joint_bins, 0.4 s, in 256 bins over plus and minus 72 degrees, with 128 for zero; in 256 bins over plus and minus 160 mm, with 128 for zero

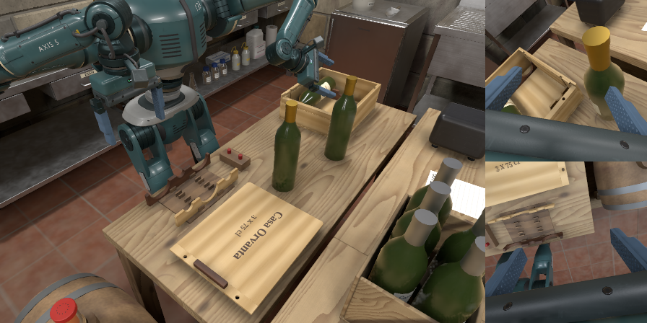R joints 117 76 -91 114 106 -109 41, 361 -357 1169, 1 0 -100, 0 -100 0, 110. L joints 112 32 -124 118 -123 108 103, 479 272 1080, 49 72 -50, 51 -69 -51, 110. Torso joints 453. Base. Camera 887 -653 1537, -49 60 -63, 77 64 0

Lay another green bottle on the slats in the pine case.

128 128 128 128 128 128 128 255 108 115 122 122 101 135 178 254 127 128 128 128
